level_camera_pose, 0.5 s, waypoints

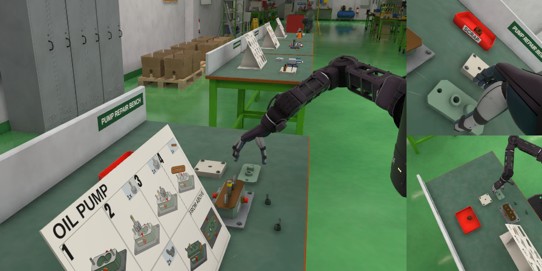R 148 466 1063, -2 100 -6, -96 0 27, 74, tips 13 -4 104, 17 83 106, 3 83 106, -11 83 102, -23 83 88. Base. Camera 1375, 0 34 94, 100 -1 0
R537616516498600494404500527074t500500500i500500500m500500500r500500500l500500500 B500500500

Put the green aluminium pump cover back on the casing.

R537628516498600494404500527073r500499500
